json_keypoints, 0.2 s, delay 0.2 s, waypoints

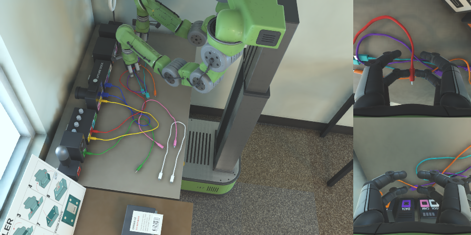R 443 -269 74, 1 0 -100, 0 100 0, 18, tips 19 -17 131, 18 17 130, -18 17 131, -18 -18 130. L 467 -90 33, -9 -5 -99, 51 -86 0, 38, tips 19 23 142, 18 -31 147, -18 -10 128, -18 11 129. Base. Camera 206 1058 1337, 0 -57 -82, -99 -11 8
{"right": {"points": [442.4, -269.4, 194.4, 443.2, -288.1, 74.3, 443.0, -249.8, 74.4], "thumb": [18.7, -16.9, 130.8], "index": [18.4, 17.4, 130.4], "middle": [-18.4, 17.0, 130.6], "ring": [-18.4, -17.6, 130.5]}, "left": {"points": [477.7, -83.8, 152.0, 481.7, -114.8, 32.5, 452.0, -64.6, 32.7], "thumb": [18.8, 23.5, 141.9], "index": [18.4, -30.8, 147.0], "middle": [-18.4, -9.8, 128.4], "ring": [-18.4, 10.8, 128.9]}, "base": [0.0, 0.0, 0.000]}

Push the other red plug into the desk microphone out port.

{"right": {"points": [441.4, -268.8, 194.5, 442.9, -287.8, 74.5, 443.1, -249.6, 74.6], "thumb": [18.4, -16.8, 130.5], "index": [18.4, 17.9, 130.5], "middle": [-18.4, 16.2, 130.2], "ring": [-18.4, -18.2, 130.9]}, "left": {"points": [477.1, -73.3, 166.9, 481.3, -104.9, 47.6, 452.1, -54.8, 47.5], "thumb": [18.8, 23.4, 141.9], "index": [18.4, -30.7, 147.1], "middle": [-18.4, 19.7, 104.6], "ring": [-18.4, -19.2, 104.8]}, "base": [0.0, -0.6, 0.000]}
